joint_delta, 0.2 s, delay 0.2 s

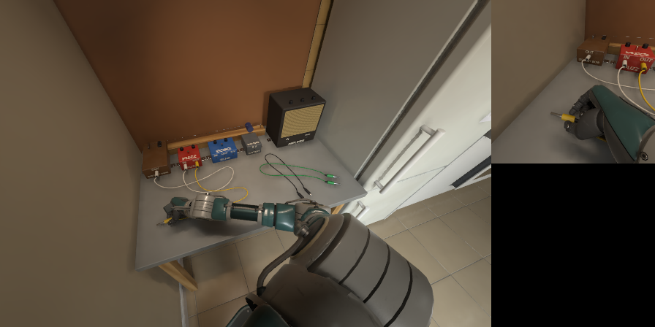R joints 12 36 -37 100 17 -40 78, 544 -94 14, 20 58 -79, 94 -34 -2, 3, tips 16 34 125, 16 62 126, 6 43 75, -10 40 66, -21 39 59. Torso joints 723. Base. Head -46 47. Camera 107 -61 684, 47 -49 -74, -72 -69 0

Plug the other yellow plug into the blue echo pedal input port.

R500499499499500500500497t500513496i502488496m500500498r500500498l500500499 B500500500
